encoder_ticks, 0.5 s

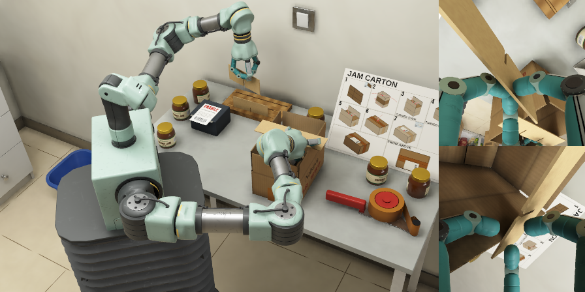R joints 89 21 -87 109 -151 67 -142, 575 90 197, 58 55 -60, 43 41 80, 30, tips 0 -23 133, 20 11 132, -20 11 133. L joints 113 66 -90 94 -123 132 15, 457 412 264, 5 -11 -99, 84 54 -2, 0, tips 0 10 132, 5 -5 132, -5 -5 131. Torso joints 305. Base. Camera 153 -1205 1380, 8 75 -65, 98 -17 -7
3060,2284,1063,3284,333,2814,428,30,0,-23,133,20,11,132,-20,11,133,3337,2801,1024,3114,645,3554,2216,0,0,10,132,5,-5,132,-5,-5,131,305,0,0,2048

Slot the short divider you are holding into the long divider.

3056,2281,1062,3280,329,2808,429,30,0,-23,133,20,11,132,-20,11,132,3337,2801,1024,3114,645,3554,2217,16,0,-10,116,-17,10,106,17,10,106,305,0,0,2048
